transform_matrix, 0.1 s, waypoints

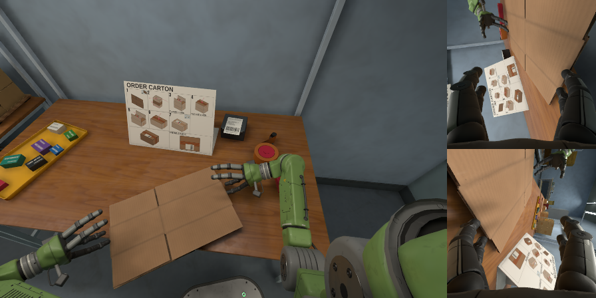R 472 -74 98, 13 93 -34, -4 34 94, 126, tips 18 -77 145, 18 74 147, -18 74 147, -18 -73 146. L 367 329 99, 52 -79 -32, -6 34 -94, 126, tips 18 75 146, 18 -74 147, -18 -74 147, -18 74 146. Base. Camera 108 -13 727, 63 -12 -77, -18 -98 0
right matrix: -0.991 -0.039 0.131 0.472 0.109 0.343 0.933 -0.074 -0.081 0.938 -0.336 0.098; gripper: 0.126; thumb: 0.018 -0.077 0.145; index: 0.018 0.074 0.147; middle: -0.018 0.074 0.147; ring: -0.018 -0.073 0.146
left matrix: -0.854 -0.064 0.517 0.367 -0.506 0.340 -0.793 0.329 -0.125 -0.938 -0.323 0.099; gripper: 0.126; thumb: 0.018 0.075 0.146; index: 0.018 -0.074 0.147; middle: -0.018 -0.074 0.147; ring: -0.018 0.074 0.146
base: 0.000 0.000 0.000

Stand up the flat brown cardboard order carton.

right matrix: -0.991 -0.033 0.132 0.472 0.115 0.328 0.938 -0.071 -0.074 0.944 -0.321 0.098; gripper: 0.120; thumb: 0.019 -0.067 0.149; ring: -0.018 -0.074 0.147
left matrix: -0.844 -0.061 0.534 0.368 -0.525 0.303 -0.795 0.329 -0.114 -0.951 -0.288 0.100; gripper: 0.119; thumb: 0.019 0.065 0.150; ring: -0.018 0.074 0.147
base: 0.000 0.000 -0.001
